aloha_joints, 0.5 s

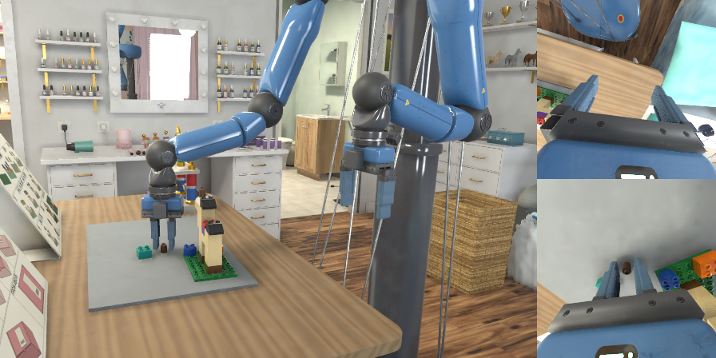R joints -4 18 59 0 -78 -58, 527 -188 30, -1 0 -100, -88 48 0, 27. L joints 1 -29 137 0 -108 -1, 251 220 194, 0 0 -100, 0 100 0, 94. Torso joints 828. Base. Camera 871 848 424, -52 -83 -20, -85 53 3
[0.023, -0.506, 2.384, 0.000, -1.878, -0.024, 1.00, -0.065, 0.315, 1.037, -0.004, -1.358, -1.005, 0.29, 0.828, 0.000, 0.000, 0.000]

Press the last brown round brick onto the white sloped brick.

[0.023, -0.506, 2.384, 0.000, -1.878, -0.023, 1.00, -0.064, 0.318, 1.027, -0.003, -1.350, -1.004, 0.00, 0.828, 0.000, 0.000, 0.000]
